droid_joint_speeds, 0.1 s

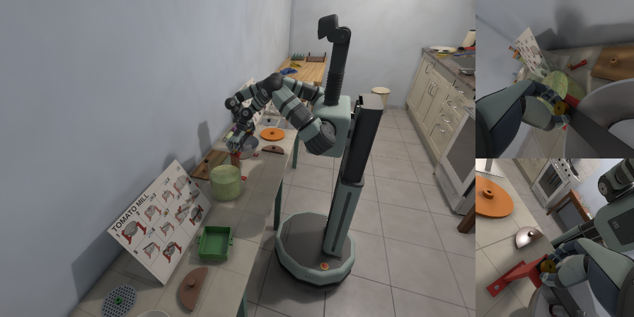R joints 116 -5 8 57 -42 -98 -137, 497 -118 945, 0 0 -100, -98 -18 0, 24, tips 13 20 105, 20 57 105, 5 57 106, -8 34 55. L joints 132 -14 37 93 68 -31 66, 495 111 945, 0 0 -100, -31 -95 0, 24, tips 13 -19 105, 20 -56 105, 5 -56 105, -8 -34 55. Torso joints 701. Base. Camera 67 1083 1629, 32 -75 -57, -93 -36 -5

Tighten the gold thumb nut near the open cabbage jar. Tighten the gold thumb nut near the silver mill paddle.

[0.01, 0.00, 0.00, 0.01, 0.00, 0.00, 0.00, 0.92, 0.005, 0.041, -0.011, -0.005, -0.022, -0.006, 0.000, -0.020, -0.006, 0.000, 0.000, -0.010, 0.00, 0.01, 0.00, 0.01, 0.00, 0.00, 0.00, 0.91, 0.005, -0.062, -0.020, 0.000, 0.030, -0.010, 0.000, 0.028, -0.010, 0.000, 0.000, -0.010, 0.000, 0.000, 0.000, 0.00]
